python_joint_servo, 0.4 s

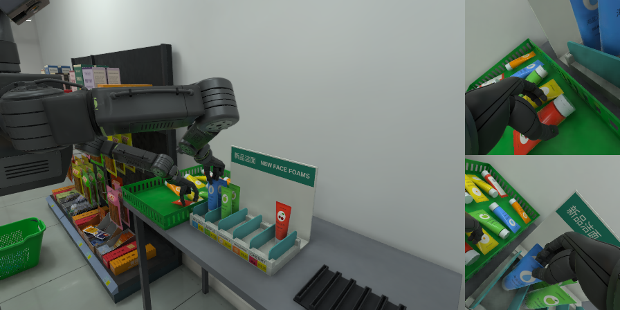R joints 96 27 -121 100 45 -54 93, 573 -74 173, 4 1 -100, 100 7 4, 2, tips 13 30 105, 20 46 105, 8 45 106, -8 36 47, -18 35 43. L joints 51 28 -80 85 24 -55 74, 567 71 40, 0 -13 -99, -100 0 0, 44, tips 13 -11 105, 20 -68 106, 5 -67 106, -8 -34 55, -18 -33 50. Torso joints 827. Base. Camera -7 -740 535, 69 67 -28, 70 -71 1
right.servo_j([1.681, 0.473, -2.104, 1.743, 0.781, -0.946, 1.617])
right.gripper.move(0.002)
right.move_thumb(0.013, 0.030, 0.105)
right.move_index(0.020, 0.046, 0.105)
right.move_middle(0.008, 0.045, 0.106)
right.move_ring(-0.008, 0.036, 0.047)
right.move_little(-0.018, 0.035, 0.043)
left.servo_j([0.893, 0.490, -1.402, 1.476, 0.411, -0.960, 1.287])
left.gripper.move(0.044)
left.move_thumb(0.013, -0.011, 0.105)
left.move_index(0.020, -0.068, 0.106)
left.move_middle(0.005, -0.067, 0.106)
left.move_ring(-0.008, -0.034, 0.055)
left.move_little(-0.018, -0.033, 0.050)
torso.move(0.827)
base.move(0.000, 0.000, 0.000)

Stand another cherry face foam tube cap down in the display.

right.servo_j([1.647, 0.463, -2.109, 1.722, 0.747, -0.936, 1.633])
right.gripper.move(0.000)
right.move_thumb(0.014, 0.046, 0.100)
right.move_index(0.019, 0.042, 0.103)
right.move_middle(0.005, 0.036, 0.101)
right.move_little(-0.018, 0.034, 0.044)
left.servo_j([0.889, 0.475, -1.432, 1.431, 0.394, -0.920, 1.311])
left.move_ring(-0.009, -0.034, 0.055)
